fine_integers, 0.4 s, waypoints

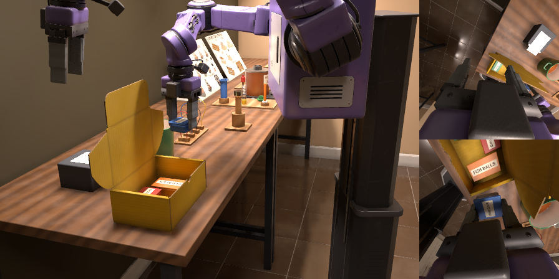R 363 -66 186, 1 -1 -100, 88 -47 1, 52. L 553 201 372, 15 0 -99, 0 -100 0, 80. Base. Camera 246 1000 508, 4 -94 -33, -100 -3 -3
36340,-6632,18598,26828,16095,27,5155,55317,20054,37191,31316,-19,2291,8044,0,0,0

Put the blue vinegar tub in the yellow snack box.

38266,5057,12582,25383,18514,49,4873,55312,20055,37170,31312,-21,2285,8044,-5,1,0
